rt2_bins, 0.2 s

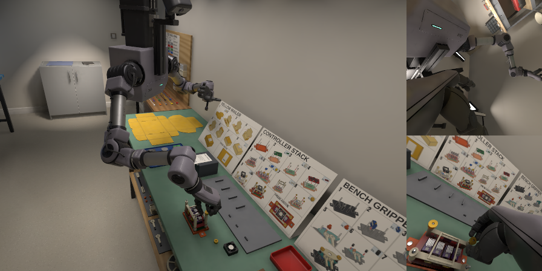R 536 -458 88, -1 -2 -100, 85 52 -2, 17, tips 15 30 124, 22 63 126, 5 63 125, -11 40 66, -27 38 60. L 358 107 349, 74 -64 18, 66 65 -39, 96, tips 15 12 123, 26 -105 124, 5 -106 125, -16 -106 122, -40 -102 103. Base. Camera 694 -1106 727, -26 86 -44, 95 32 7

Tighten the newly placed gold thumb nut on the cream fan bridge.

0 128 127 128 127 128 212 214 128 129 128 128 126 128 128 126 128 128 128 128 128 128 128 128 128 128 128 128 128 0 128 128 128 128 128 128 128 128 128 128 128 128 128 128 128 128 128 128
